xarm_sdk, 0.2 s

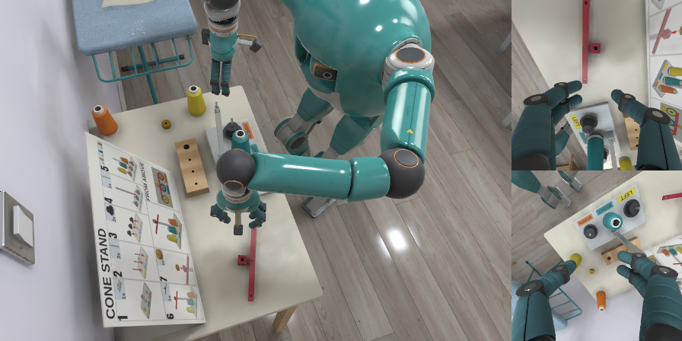R 442 -25 277, 3 -2 -100, 71 70 1, 59, tips 0 -39 145, 12 38 146, -12 38 146. L 594 238 132, -1 1 -100, 78 -62 -1, 42, tips 0 30 145, 12 -29 147, -12 -29 147. Base. Camera 784 523 964, -31 -38 -87, -79 61 2
right.set_servo_cartesian([441.7, -25.1, 276.9, 179.5, 1.9, 134.8])
right.set_gripper_position(400)
right.move_thumb(0.0, -38.7, 145.2)
right.move_index(11.5, 37.7, 146.4)
right.move_middle(-11.5, 37.8, 146.3)
left.set_servo_cartesian([593.6, 237.7, 131.6, -179.4, -0.1, 51.4])
left.set_gripper_position(283)
left.move_thumb(0.0, 29.8, 145.3)
left.move_index(11.5, -29.2, 146.9)
left.move_middle(-11.5, -29.2, 146.6)
base.move(0.0, 0.0, 0.0)

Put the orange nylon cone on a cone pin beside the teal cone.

right.set_servo_cartesian([473.4, -65.8, 277.9, 179.3, 2.6, 136.8])
right.set_gripper_position(403)
right.move_thumb(0.0, -38.9, 145.2)
right.move_index(11.5, 38.1, 146.4)
right.move_middle(-11.5, 38.1, 146.4)
left.set_servo_cartesian([593.8, 237.6, 131.9, -179.4, -0.1, 51.4])
left.set_gripper_position(279)
left.move_thumb(0.0, 30.0, 145.3)
left.move_index(11.5, -29.3, 146.9)
left.move_middle(-11.5, -28.9, 146.6)
base.move(0.2, 0.0, 0.0)
